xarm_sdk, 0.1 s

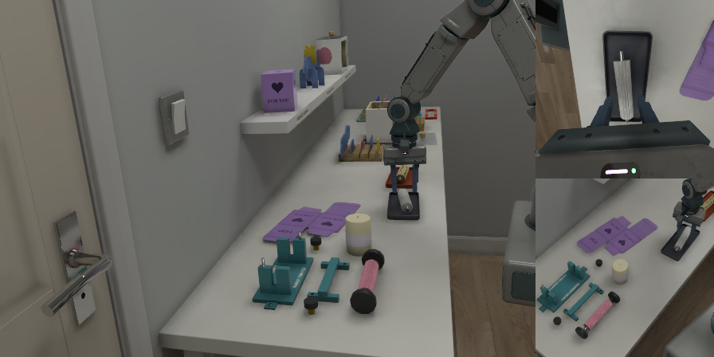R 452 -201 52, 0 -1 -100, 95 32 0, 44. Base. Camera 122 1201 543, 46 -84 -30, -89 -45 -8
arm.set_servo_cartesian([452.0, -201.3, 52.3, -180.0, 0.3, 108.8])
arm.set_gripper_position(336)
base.move(0.0, 0.0, 0.0)

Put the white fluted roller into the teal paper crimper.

arm.set_servo_cartesian([451.6, -198.8, 30.9, -180.0, 0.3, 109.0])
